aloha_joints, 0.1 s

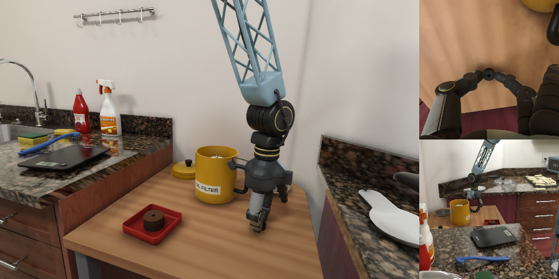R joints 67 77 3 76 -6 26 -27, 376 -678 26, 1 -1 -100, 83 -55 2, 23, tips 0 -24 176, 30 120 161, 0 22 178, -30 121 160. Torso joints 788. Camera -112 -523 368, 97 -2 -25, -2 -100 3
[1.173, 1.351, 0.055, 1.326, -0.108, 0.447, -0.477, 0.15, 0.000, -0.024, 0.176, 0.030, 0.120, 0.161, 0.000, 0.022, 0.178, -0.030, 0.121, 0.160, 0.788]

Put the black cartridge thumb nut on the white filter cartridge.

[1.172, 1.324, 0.055, 1.351, -0.107, 0.448, -0.476, 0.05, 0.000, -0.016, 0.174, 0.030, 0.111, 0.168, 0.000, 0.011, 0.175, -0.030, 0.113, 0.166, 0.789]
